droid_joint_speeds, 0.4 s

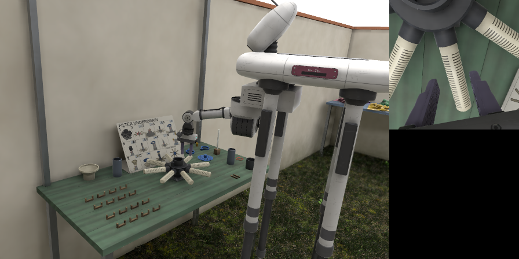R joints 85 88 -102 101 86 -78 101, 656 -288 109, 0 1 -100, 100 9 0, 42. Torso joints 666. Base. Camera -104 1204 744, 42 -87 -28, -89 -45 6

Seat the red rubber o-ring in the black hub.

[0.00, 0.00, 0.00, 0.00, 0.00, 0.00, 0.00, 0.62, 0.000, 0.054, -0.038, -0.225]
